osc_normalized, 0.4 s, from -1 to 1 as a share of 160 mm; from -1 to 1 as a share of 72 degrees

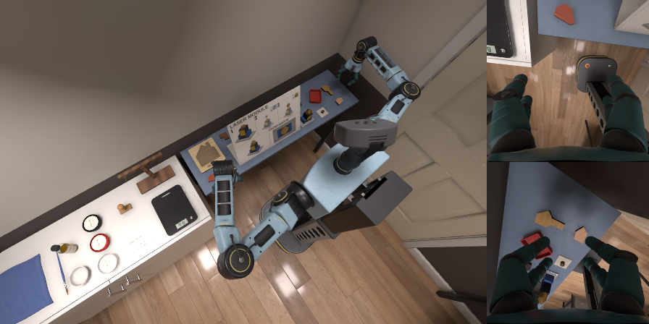R 400 -574 149, 1 9 -100, -92 -39 -4, 50, tips 19 -33 131, 19 33 131, -19 33 131, -19 -33 131. L 309 335 213, 0 0 -100, 0 -100 0, 112, tips 19 66 131, 19 -66 131, -19 -66 131, -19 66 131. Base. Camera 53 451 1206, 28 -23 -93, -63 -77 0

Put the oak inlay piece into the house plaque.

[0.112, 0.019, -0.286, -0.005, 0.045, 0.582, 0.10, 0.000, 0.000, 0.000, 0.000, 0.000, 0.000, 0.000, 0.000, 0.000, 0.000, 0.000, 0.000, 0.000, 0.000, 0.000, 0.000, 0.000, 0.000, -1.00, 0.000, 0.000, 0.000, 0.000, 0.000, 0.000, 0.000, 0.000, 0.000, 0.000, 0.000, 0.000, 0.000, 0.000, 0.000]
